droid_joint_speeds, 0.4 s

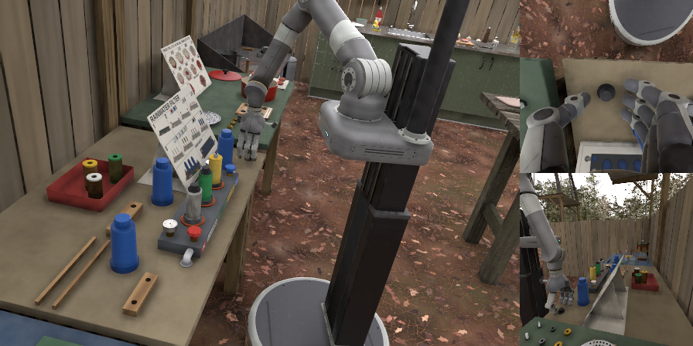R joints 70 58 19 109 -54 25 -96, 348 -391 39, 0 0 -100, 25 97 0, 55, tips 0 -40 176, 30 38 178, 0 39 178, -30 38 178. Torso joints 932. Base. Camera 476 1195 813, -10 -87 -48, -99 5 12

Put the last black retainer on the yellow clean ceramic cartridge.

[-0.03, 0.06, -0.03, -0.04, -0.01, -0.04, 0.03, 0.72, 0.000, 0.013, 0.001, 0.000, -0.019, 0.000, 0.000, -0.021, 0.000, 0.000, -0.019, 0.000, 0.000, 0.000, 0.000, 0.000]
